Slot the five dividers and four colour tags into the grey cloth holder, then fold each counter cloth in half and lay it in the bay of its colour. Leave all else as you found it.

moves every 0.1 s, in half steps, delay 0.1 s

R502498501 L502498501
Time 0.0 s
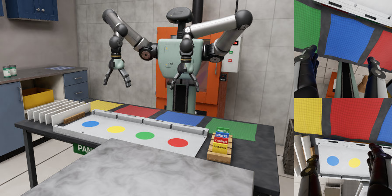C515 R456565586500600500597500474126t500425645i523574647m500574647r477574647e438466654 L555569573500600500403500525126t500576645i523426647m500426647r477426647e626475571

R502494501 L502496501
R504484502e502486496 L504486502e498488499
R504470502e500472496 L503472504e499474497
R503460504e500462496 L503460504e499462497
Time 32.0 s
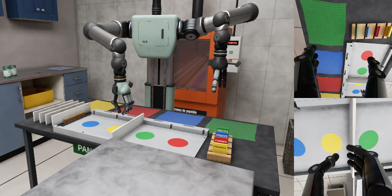C515 R468587528505600497590494458019t500481645i523518646m500518647r477518646e424491583 L588558527499600500456500410126t500576645i523426647m500426647r477426647e635466579

R420498546
R423498545
R424498548e439488544
R423498549
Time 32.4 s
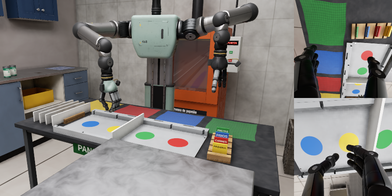C515 R451587537506600497590493457019t500481645i523518646m500518647r477518646e406491592 L588558527499600500456500410126t500576645i523426647m500426647r477426647e635466579

R421498548
R420500546
R420500546
R422498547
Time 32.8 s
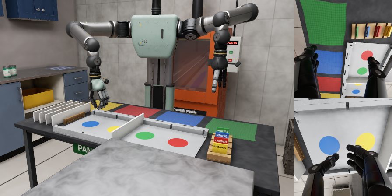C515 R434587547506600497590493458019t500481645i523518646m500518647r477518646e393489604 L588558527499600500456500410126t500576645i523426647m500426647r477426647e635466579

R422498547
R422498547
R421500548e465492559
R422500547e469492554
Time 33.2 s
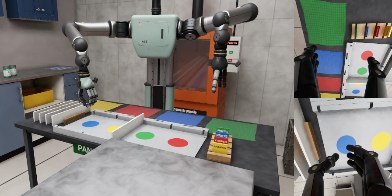C515 R417587556507600497590493458019t500481645i523518646m500518647r477518646e382488618 L588558527499600500456500410126t500576645i523426647m500426647r477426647e635466579

R422498547e471494555
R421498548e473498556
R421500548e477500556
R422498547499500502500e479494552
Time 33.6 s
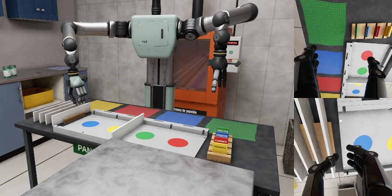C515 R400587566507600498590493458019t500481645i523518646m500518647r477518646e376487631 L588558527499600500456500410126t500576645i523426647m500426647r477426647e635466579

R425498546e485496550
R424498548
R424498548
R422498547
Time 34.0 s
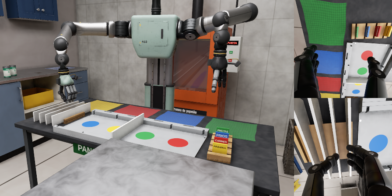C515 R383587576507600497590493458019t500481645i523518646m500518647r477518646e371486644 L588558527500600500456500410126t500576645i523426647m500426647r477426647e635466579

R422498547
R423498549
R433504543
R449518533
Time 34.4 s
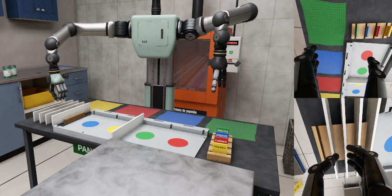C515 R366587586507600497590493458019t500481645i523518646m500518647r477518646e370487654 L587558527500600500456500410126t500576645i523426647m500426647r477426647e635466579

R468526520
R487526509
R499518502
R504508502
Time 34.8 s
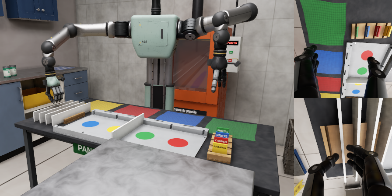C515 R360593589507600497590492458019t500481645i523518646m500518647r477518646e370488656 L587558527500600500456500410126t500576645i523426647m500426647r477426647e635466579

hold
hold
hold
hold
hold
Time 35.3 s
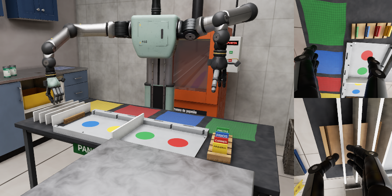C515 R360593589507600497590493458019t500481645i523518646m500518647r477518646e370489656 L587558527500600500456500410126t500576645i523426647m500426647r477426647e635466579

hold
R502498501
hold
R502498501
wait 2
R502506501
R502512501
R503518504
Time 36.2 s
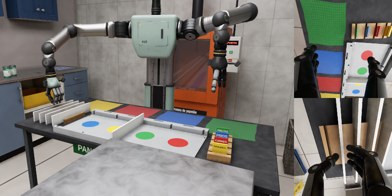C515 R360594588507600497590493458019t500481645i523518646m500518647r477518646e370489655 L587558527500600500456500410126t500576645i523426647m500426647r477426647e635466579

R503520504
R502520501502500501500
R502520501e502502479
R502518501
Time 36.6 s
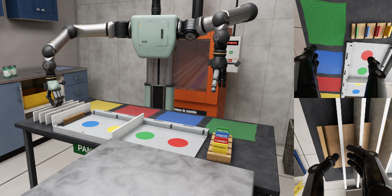C515 R360598589507600498590493458019t500481645i523518646m500518647r477518646e370490654 L587558527500600500456500410126t500576645i523426647m500426647r477426647e635466579

R502514501
hold
hold
hold
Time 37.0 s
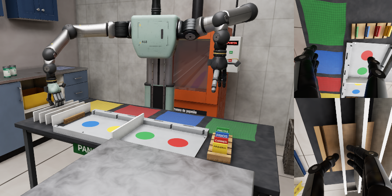C515 R361602588506600498590493457019t500481645i523518646m500518647r477518646e370491652 L587558527500600500456500410126t500576645i523426647m500426647r477426647e635466579

Rt500504500i500498500m500497500r500497500
Rt500505500i500496500m500495500r500495500
Rt500505500
Rt500505500i500496500m500495500r500495500
